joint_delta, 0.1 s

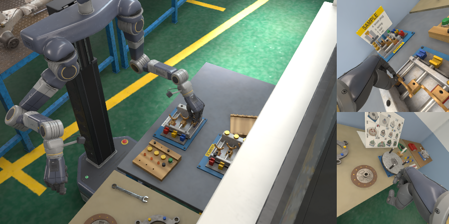R joints 107 54 -77 111 34 -83 39, 356 -521 222, 0 0 -100, 67 -75 0, 10, tips 18 29 106, 18 65 108, 6 43 74, -10 40 66, -21 39 59. L joints 92 12 -95 100 17 -57 -6, 474 198 61, 7 -4 -100, -98 17 -7, 0, tips 16 -36 124, 16 -55 126, 7 -45 63, -10 -43 56, -22 -42 51. Torso joints 619. Base. Camera 1122 -849 1358, -43 55 -71, 80 60 -2

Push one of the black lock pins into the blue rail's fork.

R499501501500501499501501t500500500i500500500m500500500r500500500l501500500 L515501482491499513501500t505471486i507531483m500501500r500500500l500500500 B500500500
